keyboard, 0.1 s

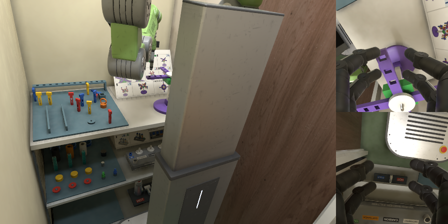R 176 804 937, 10 98 -19, -80 -4 -60, 50, tips 18 -33 147, 18 33 147, -18 33 147, -18 -33 147. L -61 369 1127, 0 100 0, -6 0 100, 33, tips 18 25 146, 18 -24 146, -18 -24 146, -18 24 146. Base. Camera 1469, 6 49 87, 99 -13 0

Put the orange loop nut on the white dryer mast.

L> a18 f4 s5 q9 z2
